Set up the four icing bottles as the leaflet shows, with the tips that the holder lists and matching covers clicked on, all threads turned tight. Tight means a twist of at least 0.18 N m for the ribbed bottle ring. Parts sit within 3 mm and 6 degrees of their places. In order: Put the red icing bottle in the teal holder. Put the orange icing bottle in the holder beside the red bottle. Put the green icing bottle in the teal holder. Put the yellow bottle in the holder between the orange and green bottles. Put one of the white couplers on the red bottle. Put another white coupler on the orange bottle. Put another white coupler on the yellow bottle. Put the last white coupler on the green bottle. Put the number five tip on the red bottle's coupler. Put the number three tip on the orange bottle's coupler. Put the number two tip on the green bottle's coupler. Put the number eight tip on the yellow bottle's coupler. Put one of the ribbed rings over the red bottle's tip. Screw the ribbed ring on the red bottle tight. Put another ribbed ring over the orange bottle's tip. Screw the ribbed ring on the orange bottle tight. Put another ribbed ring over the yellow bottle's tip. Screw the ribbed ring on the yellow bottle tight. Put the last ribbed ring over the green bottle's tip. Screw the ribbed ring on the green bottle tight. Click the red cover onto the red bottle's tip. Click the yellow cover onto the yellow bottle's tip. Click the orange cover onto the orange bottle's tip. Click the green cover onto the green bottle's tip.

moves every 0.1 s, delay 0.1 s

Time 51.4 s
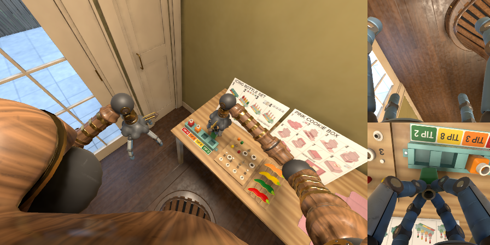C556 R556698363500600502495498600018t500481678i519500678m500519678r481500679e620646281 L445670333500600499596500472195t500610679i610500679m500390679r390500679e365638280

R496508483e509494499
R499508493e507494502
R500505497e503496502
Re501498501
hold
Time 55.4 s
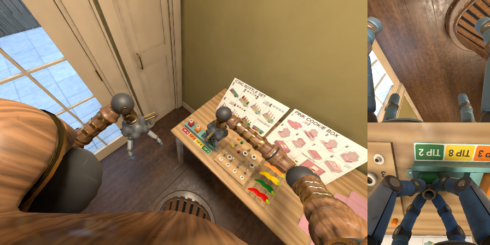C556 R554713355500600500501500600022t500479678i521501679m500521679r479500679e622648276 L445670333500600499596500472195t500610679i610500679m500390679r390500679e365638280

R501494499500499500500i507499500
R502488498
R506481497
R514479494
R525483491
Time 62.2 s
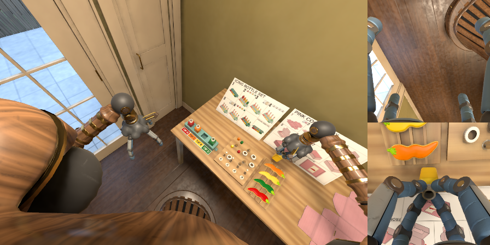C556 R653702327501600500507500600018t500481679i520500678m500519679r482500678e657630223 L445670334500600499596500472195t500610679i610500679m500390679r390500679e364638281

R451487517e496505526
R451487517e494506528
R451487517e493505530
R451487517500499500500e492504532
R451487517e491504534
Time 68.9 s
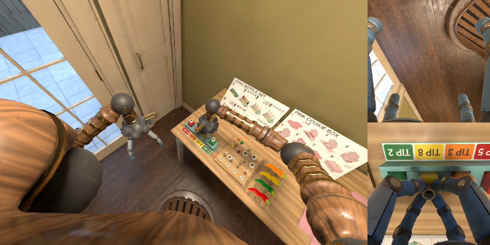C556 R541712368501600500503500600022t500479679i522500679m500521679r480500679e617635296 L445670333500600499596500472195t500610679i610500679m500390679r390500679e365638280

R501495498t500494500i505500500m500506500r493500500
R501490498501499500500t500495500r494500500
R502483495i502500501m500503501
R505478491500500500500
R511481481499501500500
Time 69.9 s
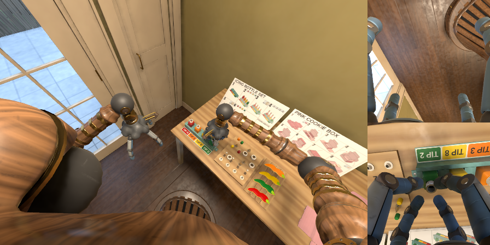C556 R553703349500600501514499599033t500473679i526500679m500526679r473500678e630637282 L445670333500600499596500472195t500610679i610500679m500390679r390500679e364638280

R525511458499511500500e517513456
R522518462499510500500e513512457
R518525469499509500500e508510463
R514529477499508500500
R508530486499506500500
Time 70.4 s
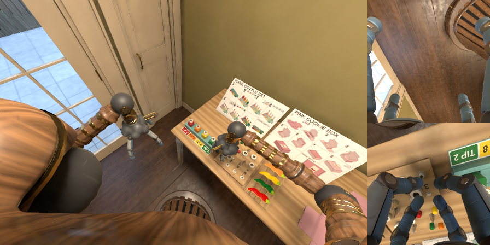C556 R565712330500600501532499595033t500473679i526500679m500526679r473500678e639644258 L445670334500600499596500472195t500610679i610500679m500390679r390500679e364638280

R504528493
R502520497
R501511498
R500505498
hold
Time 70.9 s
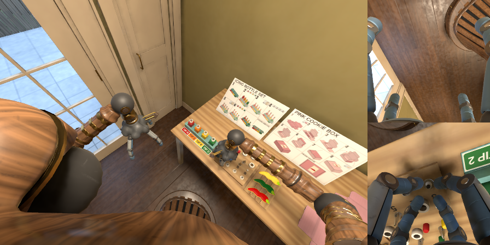C556 R567723327500600500536500593033t500473679i526500679m500526679r473500678e638647251 L445670334500600499596500472195t500610679i610500679m500390679r390500679e364638280

hold
hold
R500504500
R500508500
R500509499
R501508499
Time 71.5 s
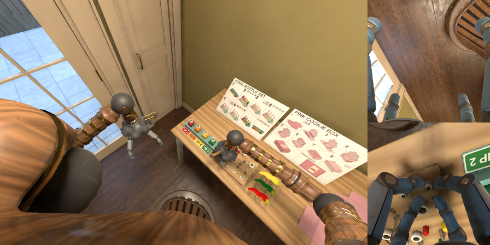C556 R566726327500600500536500593033t500473679i526500679m500526679r473500678e637648251 L445670334500600499596500472195t500610679i610500679m500390679r390500679e364638280

R501505499
hold
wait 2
Rt500504500i495500500m500494500r504500500
R499500499
R499500499500501500500t500504501i495500500
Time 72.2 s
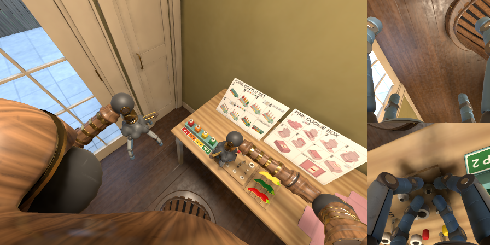C556 R567728327500600500536500593032t500474679i525500679m500525679r474500679e637648250 L445670334500600499596500472195t500610679i610500679m500390679r390500679e364638280

Rt500505500i494500499m500494499r505500500
Rt500505500i494500500m500494500
Rt500506500i495500500r504500500
Rt500505500i495500500m500495500r505500500
R501499498501501500500t500505500i494500500m500494500r505500500
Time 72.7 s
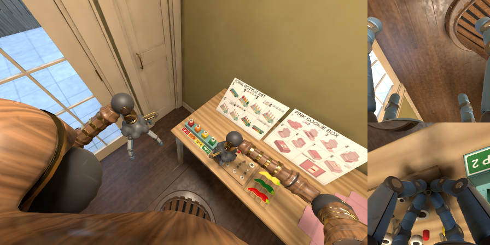C556 R566728327500600500537500593015t500482679i517500679m500517679r480500679e637649250 L445670334500600499596500472195t500610679i610500679m500390679r390500679e364638280

Rt500506500i494500500m500494500r505500500
Rt500506500i494500500m500494500r505500500
R500500499t500500499i499500499m500499499r505500500
R500501499t500504498i496500498m500495497r502500499
R500502499t500507496i491500495m500490494r506500496
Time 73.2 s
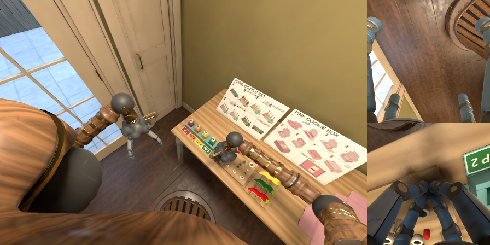C556 R567728327500600501538499593007t500486681i513500681m500513681r485500680e637649250 L445670334500600499596500472195t500610679i610500679m500390679r390500679e365638280

Rt500510496i488500494m500487494r508500495
R500497499t500509496
R500491499500499500500r509500495
R500481499500498500500e505493507
R499473501e506491510
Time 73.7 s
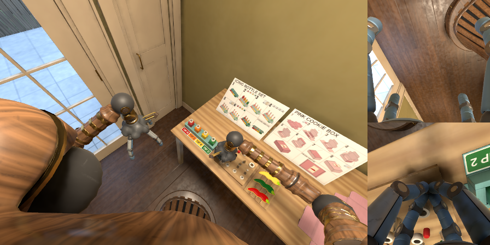C556 R566726327500600501537499593006t500487680i512500680m500512681r485500679e637649250 L445670334500600499596500472195t500610679i610500679m500390679r390500679e364638280

R495468507500499500500
R489466514500498500500
R483468523500496500500
R477471529499494500500
R475474533500493500500e484488548
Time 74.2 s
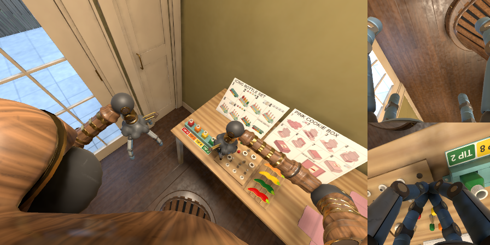C556 R561709334500600501533499595006t500487680i512500680m500512681r485500679e636645261 L445670334500600499596500472195t500610679i610500679m500390679r390500679e364638281

R475477534501494500500
R473483535501494500500
R472490536501494500500
R472495538501494500500e475486541
R472499538501493500500e474484539
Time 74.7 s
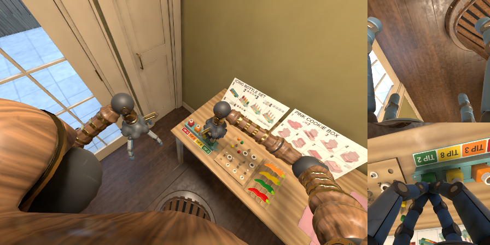C556 R546699353500600500521500598006t500487680i512500680m500512681r485500679e625639286 L445670333500600499596500472195t500610679i610500679m500390679r390500679e364638280

R472501538501493501500e472485536
R472501538501494501500
R473500539502494500500
R473500538502494500500
R473500537502495501500e465483528
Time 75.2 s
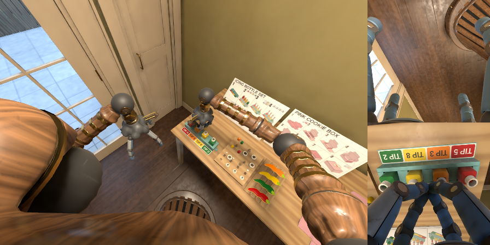C556 R530699375501600499508501600006t500487680i512500680m500512681r485500679e608630306 L445670333500600499596500472195t500610679i610500679m500390679r390500679e365638280

R475501535502496501500e466483525
R481505529
R487509520
R494510511
R500509503501500500500
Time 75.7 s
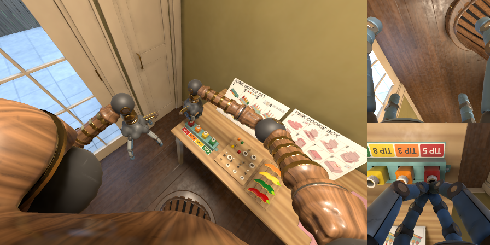C556 R517701392500600500502500600006t500487680i512500680m500512681r485500679e590623318 L445670333500600499596500472195t500610679i610500679m500390679r390500679e365638280

R502505499
R502501499
hold
hold
hold
R501501498
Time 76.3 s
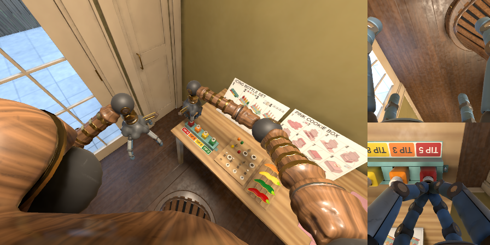C556 R516704394500600500502500600006t500487680i512500680m500512681r485500679e588623318 L445670333500600499596500472195t500610679i610500679m500390679r390500679e365638280

R500502498
R500503499
R501504499
R501505498i490500495m500488493r509499495
R501505498
